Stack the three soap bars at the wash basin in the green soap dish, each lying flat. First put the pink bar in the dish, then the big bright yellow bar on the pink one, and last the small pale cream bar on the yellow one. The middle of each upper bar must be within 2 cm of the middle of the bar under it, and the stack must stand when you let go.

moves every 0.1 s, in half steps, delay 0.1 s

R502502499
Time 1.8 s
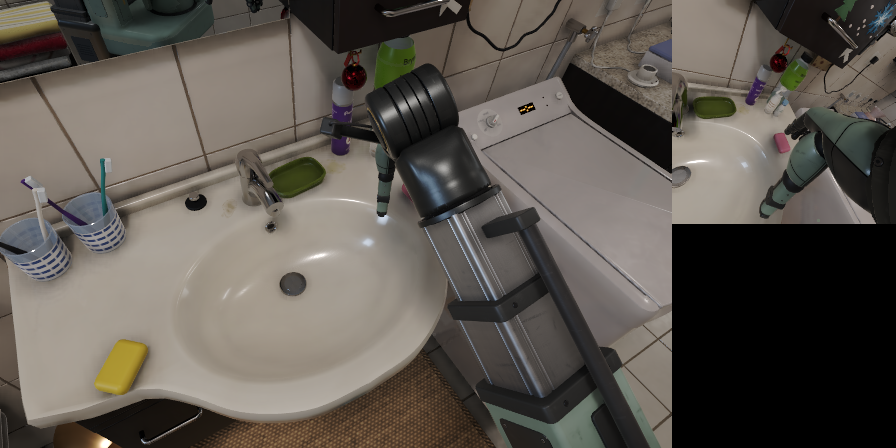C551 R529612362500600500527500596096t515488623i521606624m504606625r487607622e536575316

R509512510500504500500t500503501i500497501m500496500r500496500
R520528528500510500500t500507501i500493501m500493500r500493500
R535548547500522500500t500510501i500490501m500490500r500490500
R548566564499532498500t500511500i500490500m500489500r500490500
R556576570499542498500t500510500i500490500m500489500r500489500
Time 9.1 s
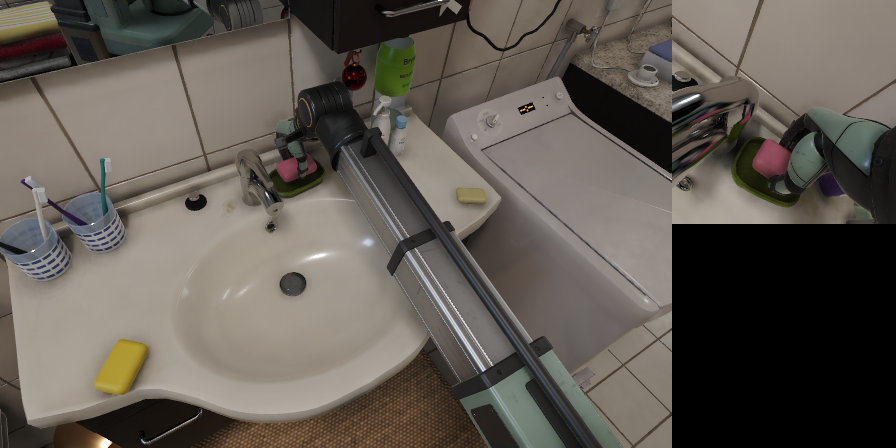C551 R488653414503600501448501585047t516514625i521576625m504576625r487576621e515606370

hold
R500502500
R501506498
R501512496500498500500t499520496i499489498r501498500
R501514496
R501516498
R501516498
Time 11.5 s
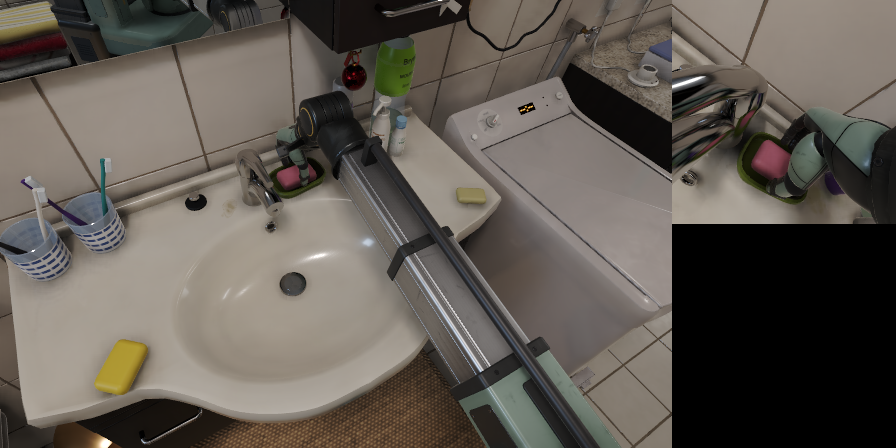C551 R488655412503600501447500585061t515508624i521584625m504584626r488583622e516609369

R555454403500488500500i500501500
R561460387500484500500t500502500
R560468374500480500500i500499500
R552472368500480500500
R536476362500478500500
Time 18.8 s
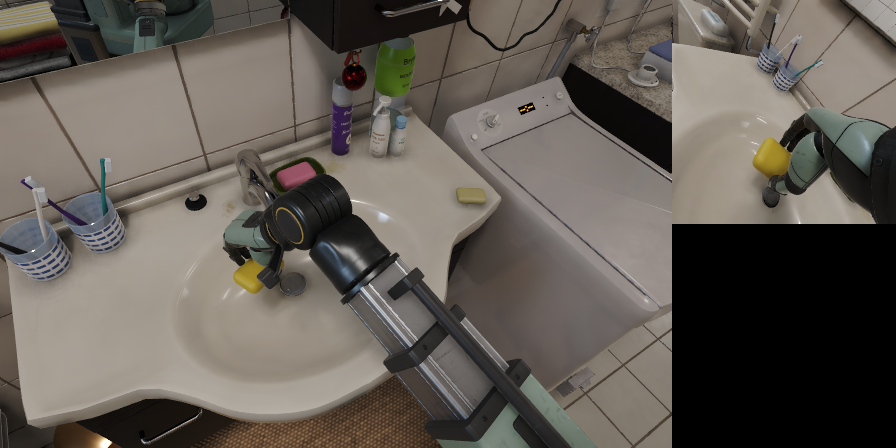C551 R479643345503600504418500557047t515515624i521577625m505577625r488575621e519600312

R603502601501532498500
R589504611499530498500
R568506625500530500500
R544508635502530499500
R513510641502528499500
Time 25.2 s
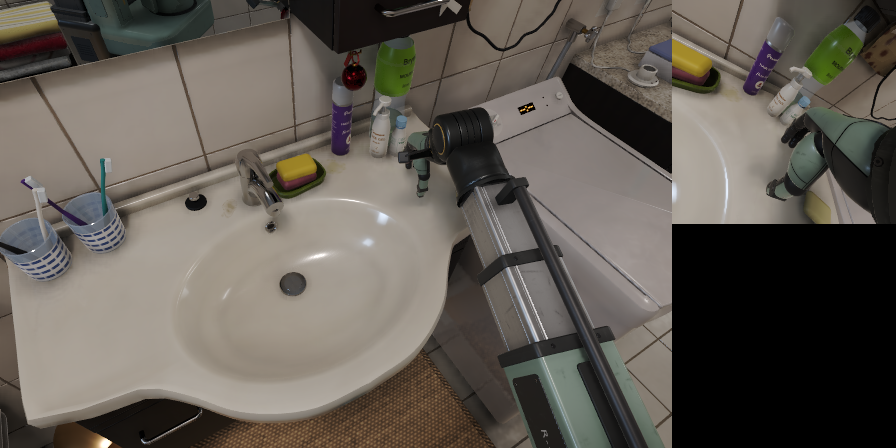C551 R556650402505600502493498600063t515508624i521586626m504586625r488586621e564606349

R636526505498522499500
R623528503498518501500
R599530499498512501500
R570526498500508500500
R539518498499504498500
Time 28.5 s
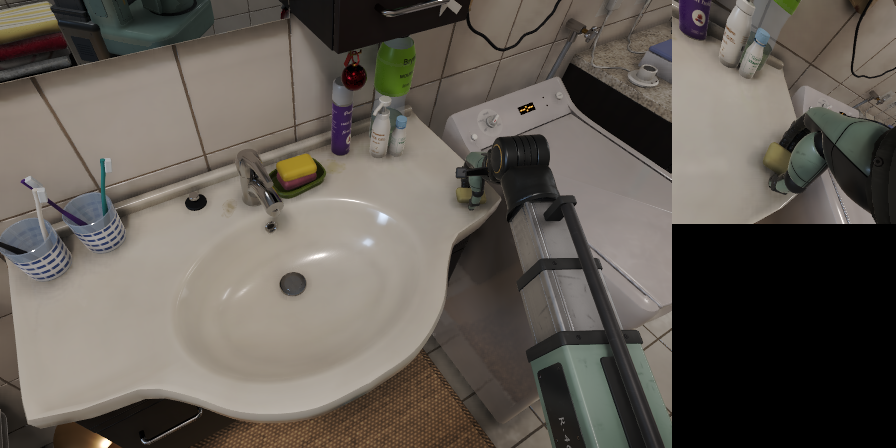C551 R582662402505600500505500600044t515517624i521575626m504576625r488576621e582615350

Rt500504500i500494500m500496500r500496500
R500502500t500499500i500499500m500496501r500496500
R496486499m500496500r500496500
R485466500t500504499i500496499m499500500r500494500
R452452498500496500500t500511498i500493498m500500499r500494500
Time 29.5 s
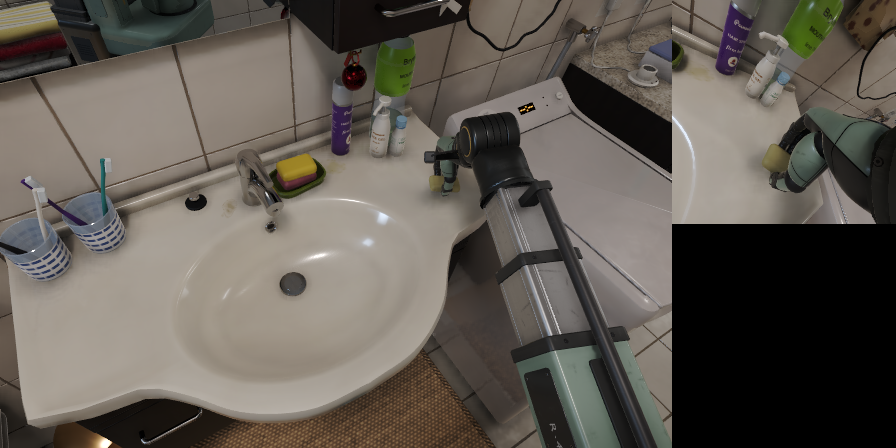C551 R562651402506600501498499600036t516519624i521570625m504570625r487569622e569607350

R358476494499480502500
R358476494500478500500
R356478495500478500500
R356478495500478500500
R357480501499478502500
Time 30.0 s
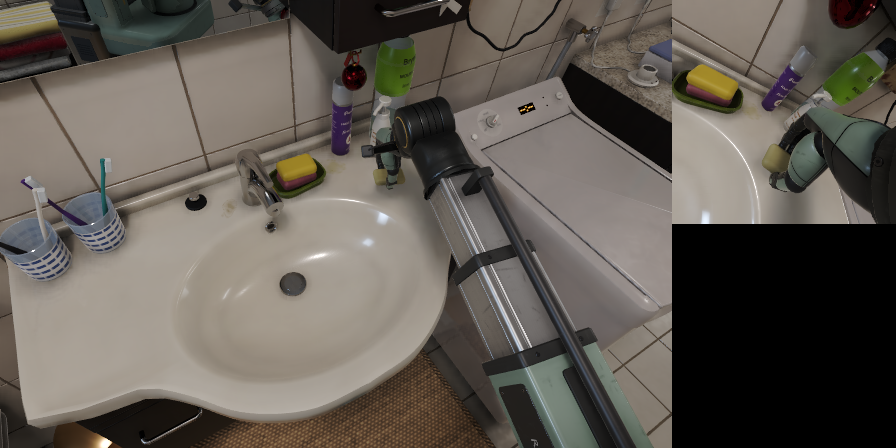C551 R532646400506600501483500599036t516519624i521569625m504570625r487569622e548602350

R357482507501480502500
R359488521501480502500
R363494536501482502500
R375504552499484502500
R392516560499486502500
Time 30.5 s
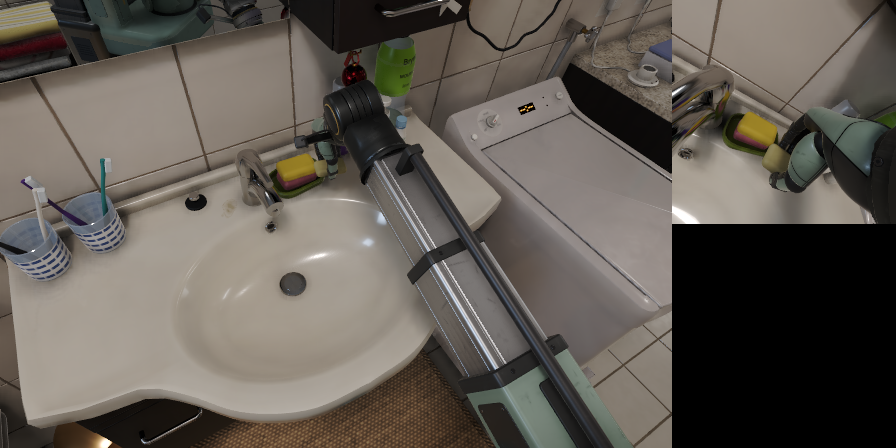C551 R503643404505600502470500595036t516519624i521569625m504570625r487569622e525598355

R417524553501490502500
R442526540500492500500
R469518523
R487510512
hold
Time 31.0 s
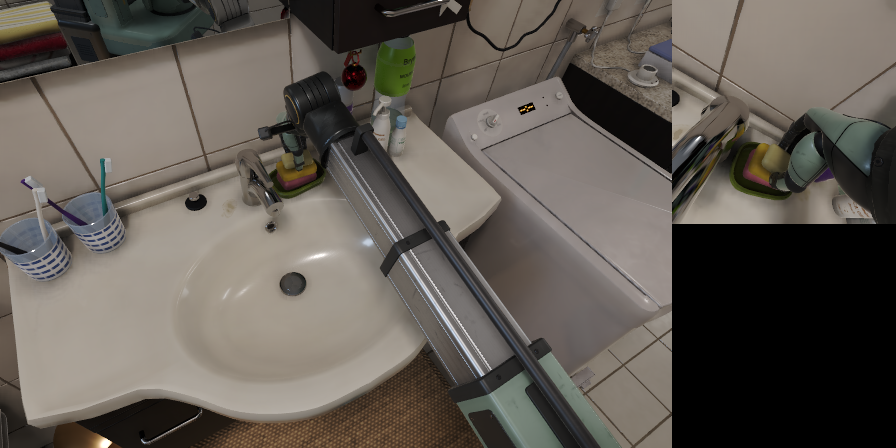C551 R488647413505600502464500593036t516519624i521569625m504570625r487569622e511601366

hold
R502502499501500502500
Rt499515497r501496499
hold
R502504501t499508499i500495499m500499500r500498499
R501510502t501500500i500500501m500499500r499500500
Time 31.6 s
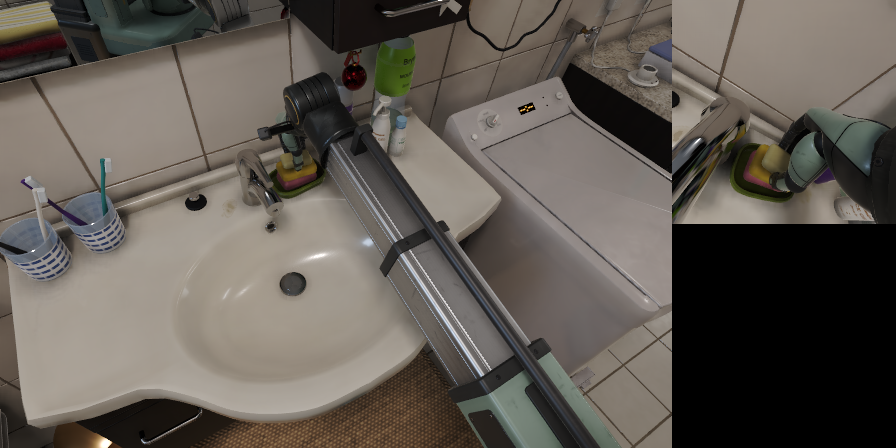C551 R488647413504600502464500593036t515519624i521569625m504570625r488569622e511601366

R501512504i500501500m500501500r500501500
Rt500499500r500501500
Ri500501499m500502500r500502500
Rt500499500i500501500m500502500
R502494499t500495500i500506500m500505500r500505500
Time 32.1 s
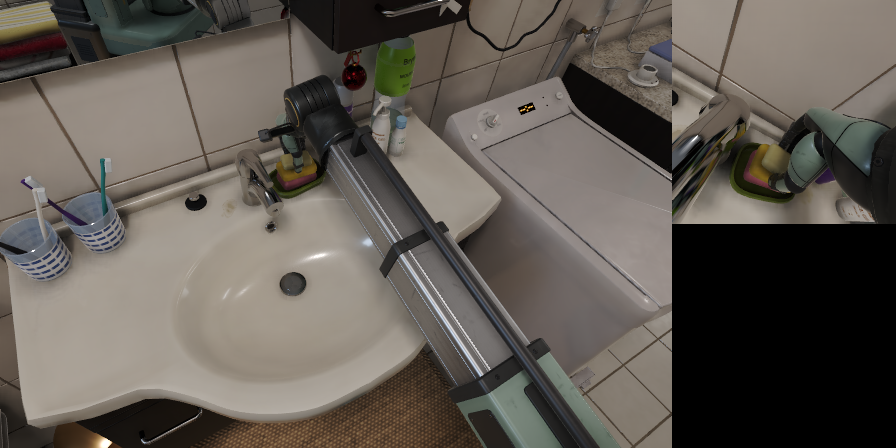C551 R488648413504600502464500593039t516517624i521571625m504571625r487570622e511603367

R501478498t500492500i500510500m500509500r500511500
R507462486t499490500i500512500m500512500r500513500
R514446465t499490500i500512500m500512500r500514500
R525444438t500490500i500511500m500512500r500512500
R537450414i500508500
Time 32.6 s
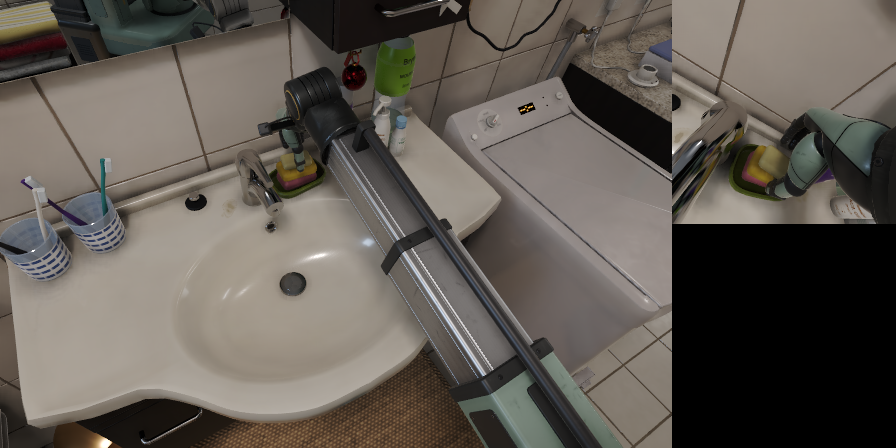C551 R488643411504600502464500593063t515507625i521584626m504584625r487584622e512598365

R547462396t500497500
R553474389
R555486388t500501500
R554494393
R550498406
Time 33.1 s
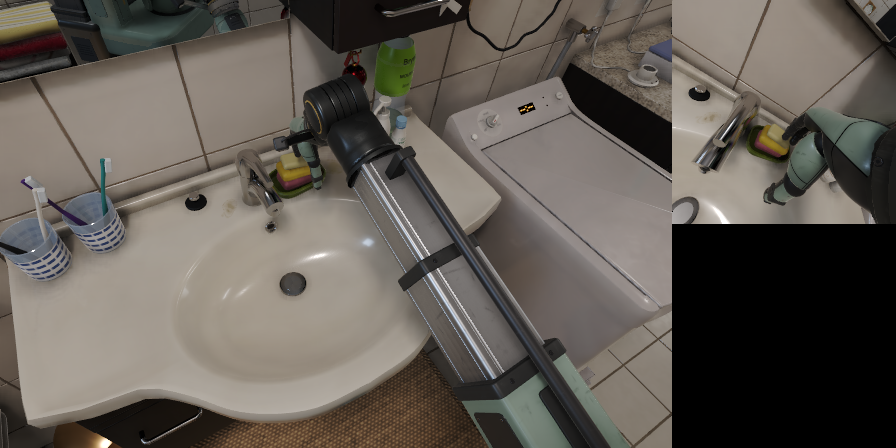C551 R498635391504600502464499593077t515501625i521592626m504592625r487592622e521592345

R540500423
R528500449
R515502471
hold
hold
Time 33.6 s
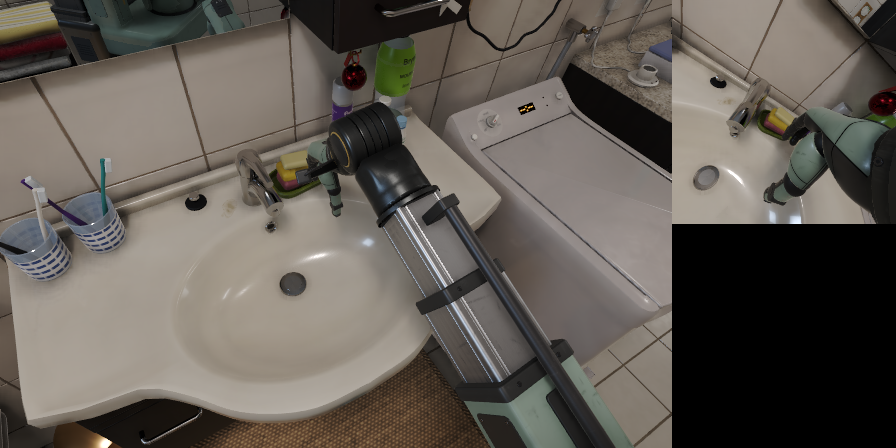C551 R505635376504600502464499593076t515501624i521592626m504592625r487592622e529593331

hold
hold
hold
hold
hold
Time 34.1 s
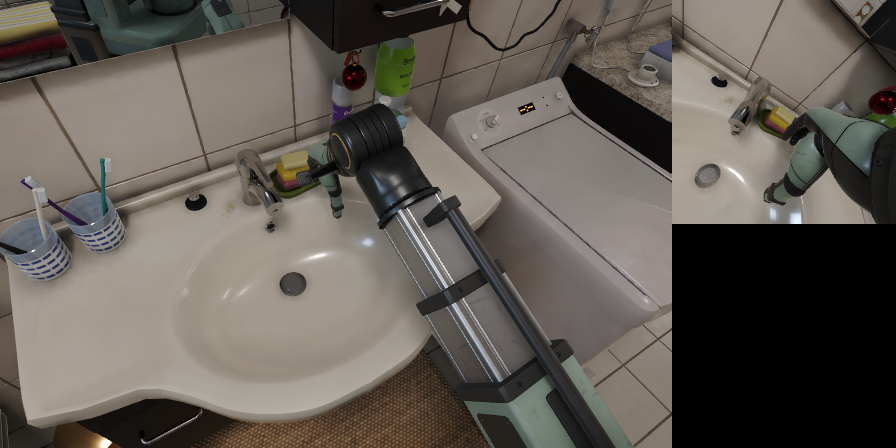C551 R505635376504600502464500593076t515501624i521592626m504592625r487592622e529593331

hold
hold
hold
hold
hold
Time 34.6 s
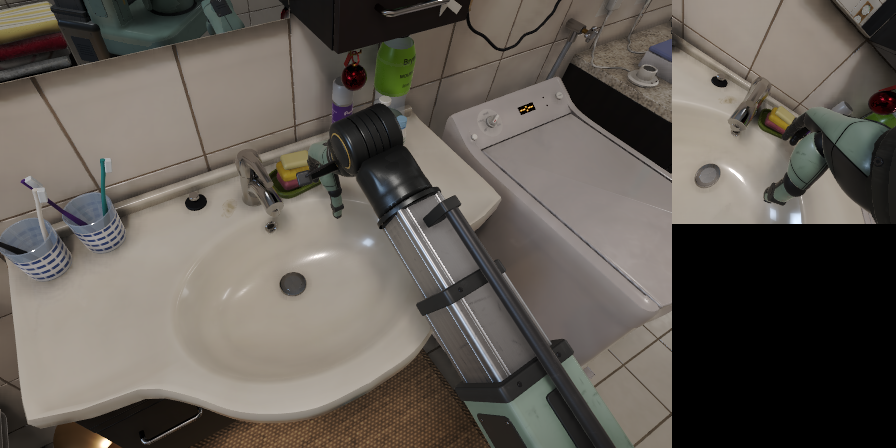C551 R505635376504600502464500593076t515501624i521592626m504592625r487592622e529593331

done
